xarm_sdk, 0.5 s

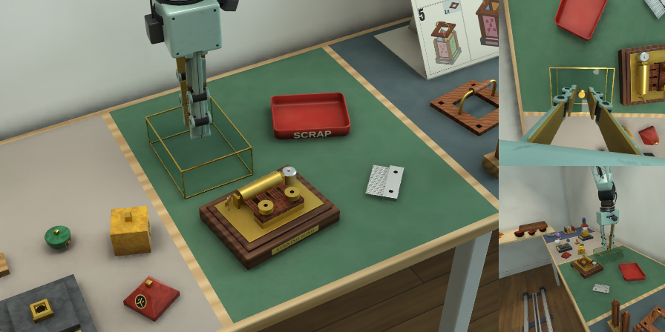R 622 -643 90, 0 0 -100, 10 99 0, 30. Camera 942 328 862, -30 -69 -66, -91 42 -4
arm.set_servo_cartesian([622.3, -642.8, 90.1, 180.0, 0.2, 174.2])
arm.set_gripper_position(143)

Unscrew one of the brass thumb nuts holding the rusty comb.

arm.set_servo_cartesian([622.3, -642.3, 104.8, 180.0, 0.1, 174.3])
arm.set_gripper_position(192)
